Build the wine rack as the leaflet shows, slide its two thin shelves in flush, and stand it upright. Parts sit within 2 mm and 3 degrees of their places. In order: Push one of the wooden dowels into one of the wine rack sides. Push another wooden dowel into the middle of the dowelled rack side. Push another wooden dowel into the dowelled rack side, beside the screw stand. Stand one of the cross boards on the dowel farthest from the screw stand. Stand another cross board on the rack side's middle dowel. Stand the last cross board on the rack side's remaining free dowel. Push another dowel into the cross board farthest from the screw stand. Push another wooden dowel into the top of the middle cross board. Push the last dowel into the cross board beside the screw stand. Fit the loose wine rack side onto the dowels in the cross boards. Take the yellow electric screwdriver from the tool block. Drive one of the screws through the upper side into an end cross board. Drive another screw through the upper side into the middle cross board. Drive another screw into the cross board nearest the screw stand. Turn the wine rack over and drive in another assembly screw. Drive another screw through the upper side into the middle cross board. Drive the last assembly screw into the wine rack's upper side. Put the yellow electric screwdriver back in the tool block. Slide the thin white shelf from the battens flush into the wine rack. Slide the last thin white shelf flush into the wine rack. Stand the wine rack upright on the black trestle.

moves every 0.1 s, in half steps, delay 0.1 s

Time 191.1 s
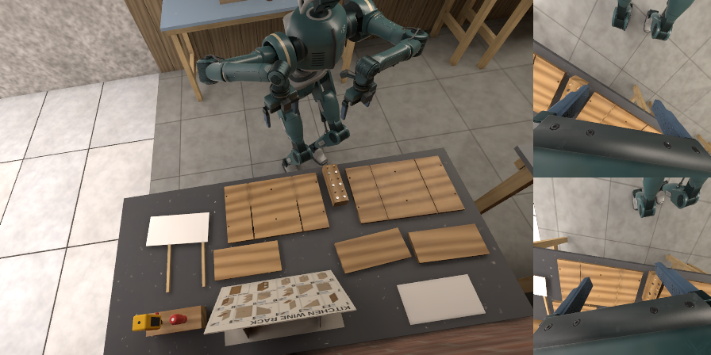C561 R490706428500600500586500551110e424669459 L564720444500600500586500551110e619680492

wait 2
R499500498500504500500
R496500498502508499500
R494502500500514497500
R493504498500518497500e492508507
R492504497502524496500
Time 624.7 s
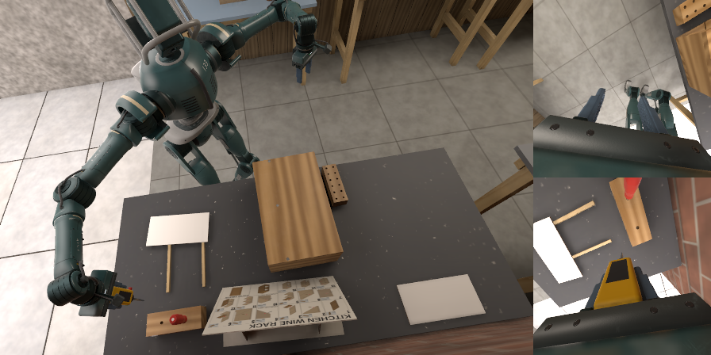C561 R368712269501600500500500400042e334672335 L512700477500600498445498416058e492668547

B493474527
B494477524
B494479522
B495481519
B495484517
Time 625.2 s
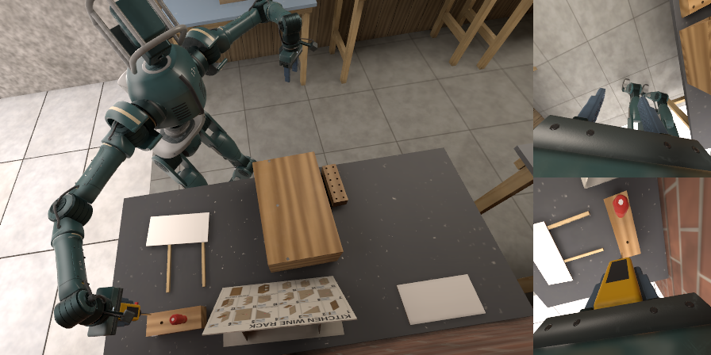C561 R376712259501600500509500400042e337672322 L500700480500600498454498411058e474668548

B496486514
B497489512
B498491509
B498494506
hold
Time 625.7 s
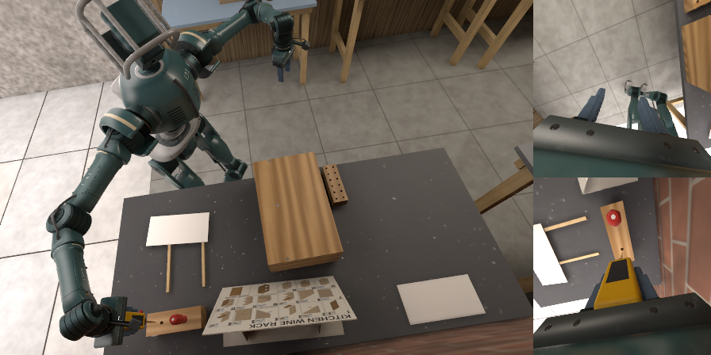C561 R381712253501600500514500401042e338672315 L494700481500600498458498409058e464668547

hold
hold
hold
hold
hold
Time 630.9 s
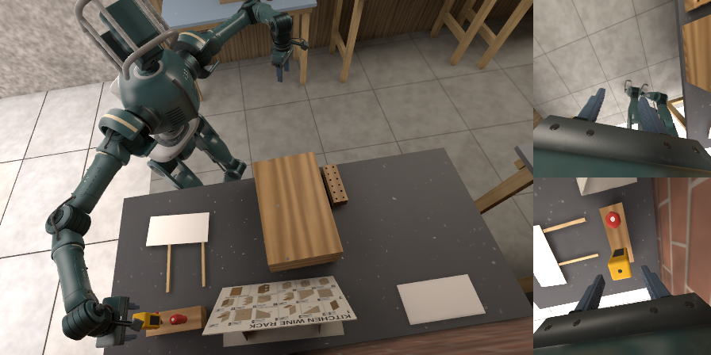C561 R381712254501600500514499401064e338672314 L493700481500600498458498409058e463668547

R500500500
R503500503502498499500 L499500496500502500503
R513500521505492490500 L494506478500514500500
R525498544508486479500 L489514454500530500506
R538496573514484467500 L484520427502548499500
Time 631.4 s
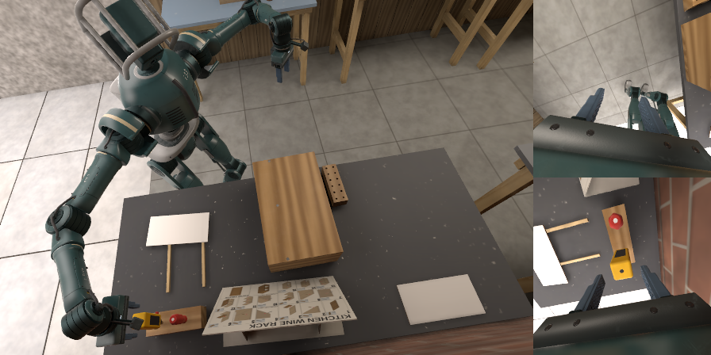C561 R382712255503600501516501401064e337672314 L493701479500600498455498411061e464668546

R549492595521482457500 L479524409500560497503
R555490606529486454500 L477528401499564498500
R557490607536490453503 L477528401499564498503
R553494605541494459500e463508519 L477528401500564500500e547500417
R550502605546496465504 L477528398502566499503e541502413
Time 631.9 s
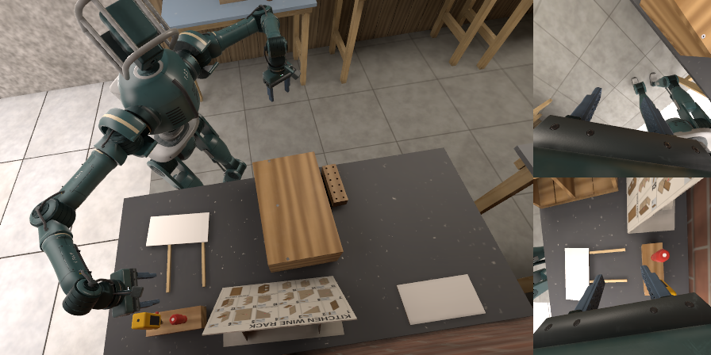C561 R394710279535591523531512406067e323672320 L487707457500600498417499444070e476669530

R547514599551500474500 L478526399500566497500e534502409
R541526592556504482507 L477528401499564498503
R536536580559508491500 L477526401499564498500
R531544569558512497507 L475526399499566498503
R529550560556516504500 L477528401499566498500
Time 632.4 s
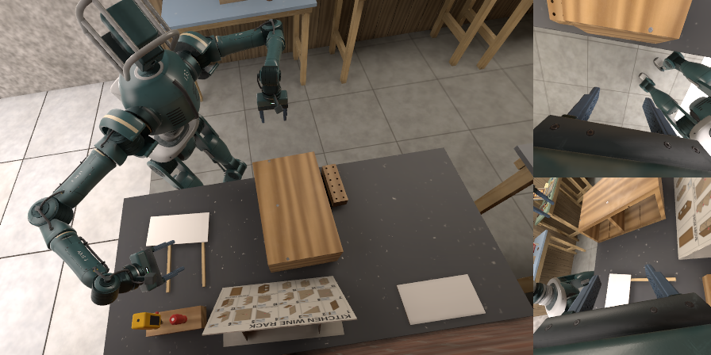C561 R405715304552563557534546418078e320674322 L481714431500600499400500500076e484670505

R525552555555518508507 L477528401499564498503
R522554552553518512500 L477528401500564500500
R524556551550520515507 L478526402499564498500
R524556548550520517500 L481522418499554498500
R524554548548522519507 L486516438499540498500
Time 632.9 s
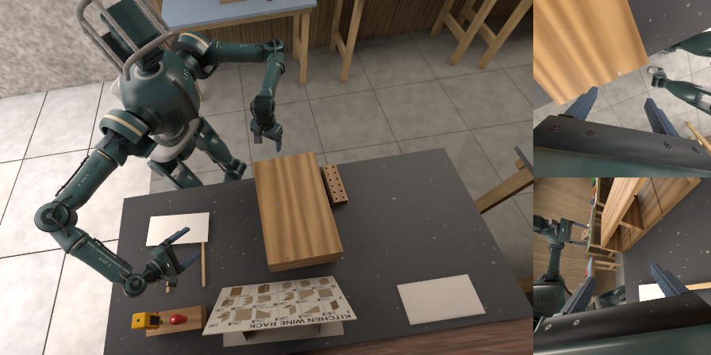C561 R412729318559535572518582446099e325676319 L475721405500600499417501555082e484673480

R524556548547522520500 L492510467500522500500
R525556547544522523504 L498504489500508500503
R521548540537518521500
R515536529527514516500
R508520515515508511500
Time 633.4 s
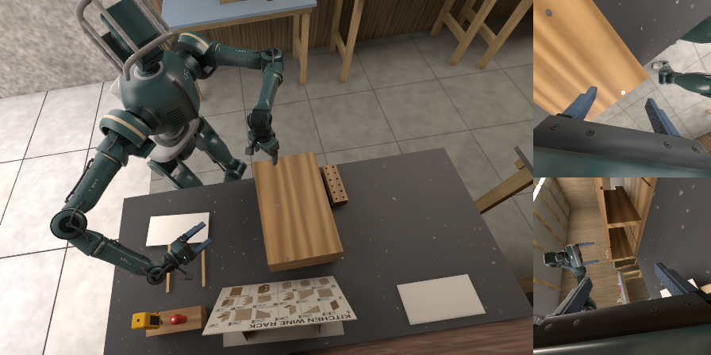C561 R418742330568517571494598482110e333679316 L473724396500600499429501570085e483674471

R502508506
hold
hold
hold
hold
B500500497
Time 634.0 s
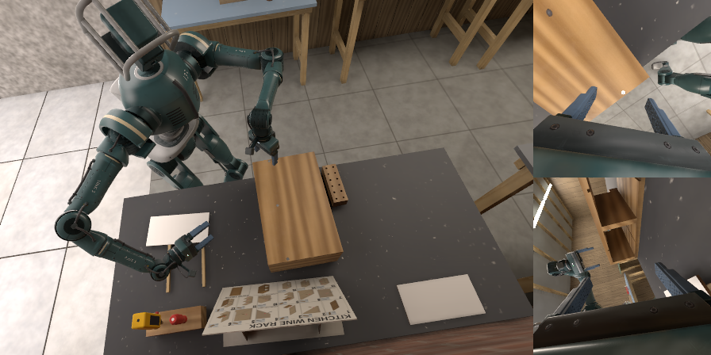C561 R419745333570516570488599489110e334680316 L473724396500600498429501570085e483674471

B500500489
B500500477
B501500465
B501499453
B501499443
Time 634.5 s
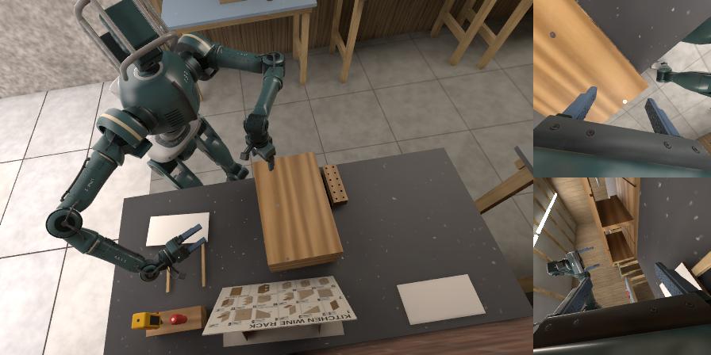C561 R410745329575516564488599490110e327680318 L470724389500600498434501575085e484674465

B501499434
B501499428
B501499423
B501499420
B501499418
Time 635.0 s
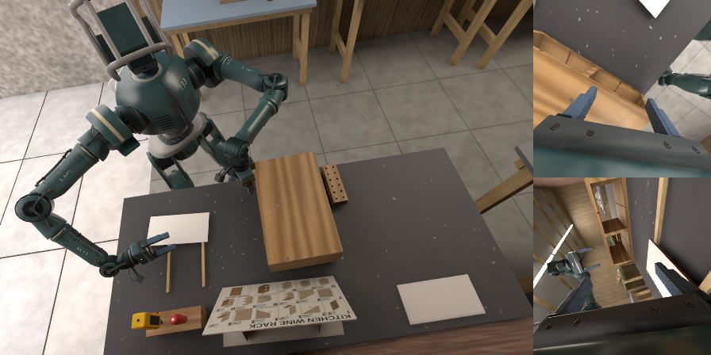C561 R380745323588516544485599493110e298680332 L452724366500600499455501589085e485674437

B501499420
B501499423
B501500428
B501500435
B501499444
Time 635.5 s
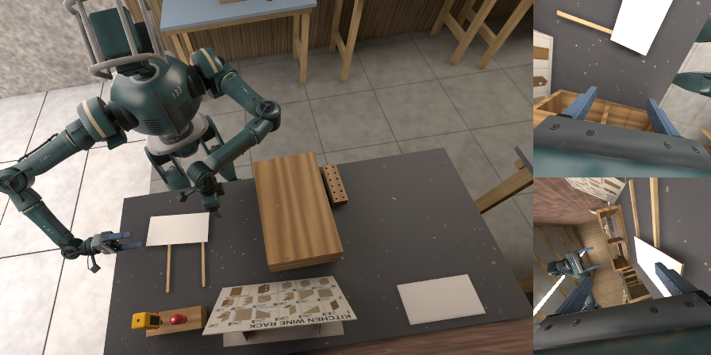C561 R346745325597516518484599497110e269680357 L427724346499600499481501598085e479674405

B501499453
B500499464
B500500476
B500500489
hold
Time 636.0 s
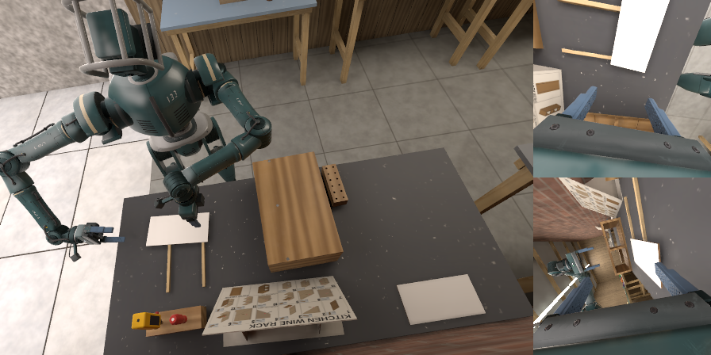C561 R330745329599516504484599500110e256680374 L413724339499600499495501600085e471674388

hold
hold
hold
R506504500 L500518500
R513510499 L502540499
R521518500 L503562500
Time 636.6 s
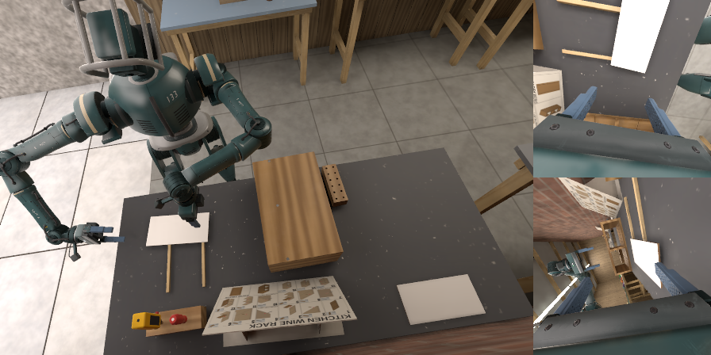C561 R330745329599516504484599500110e256680374 L413725339499600499495501600085e471675388

R524520500500498500500 L503574500500498500500
R527522500 L503580500
R526522499 L504582499
R528522499 L503582500
R527520500 L503580500
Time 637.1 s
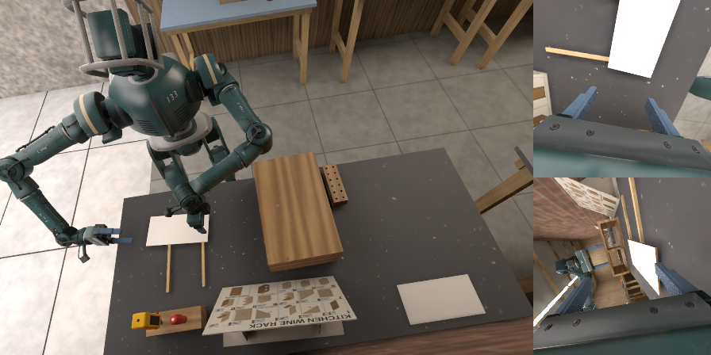C561 R336750329599516505484599500110e259683369 L414741339499600499494501600085e471684389

R521518500 L503566500500498500500
R516514500500498500500 L503550500
R510506499 L500526500
hold
R500500500
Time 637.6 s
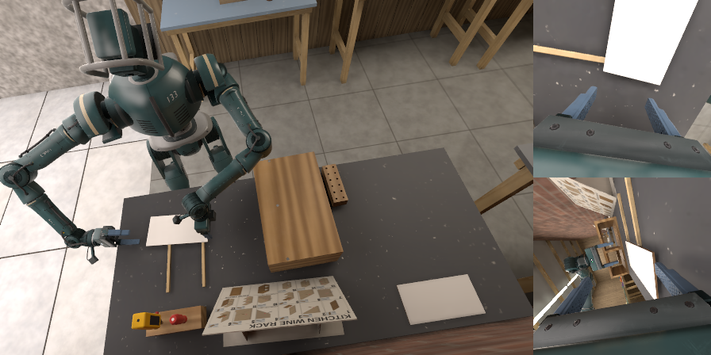C561 R342754329599516506484599499110e262686366 L415759339499600499494501600085e470691389

hold
hold
hold
R500504503 L498524504500502500500
R501506504 L496546511
R502508506 L495556512502502499500
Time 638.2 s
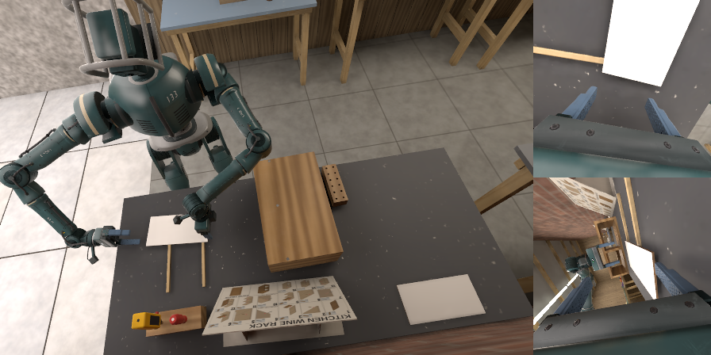C561 R342755329599516506484599499110e262686366 L414762340499600499495501600085e470692390

R502508506 L495552510502502499500
R502508506 L497550505
R501508504 L497544503
R501504504 L497526500
R500502503
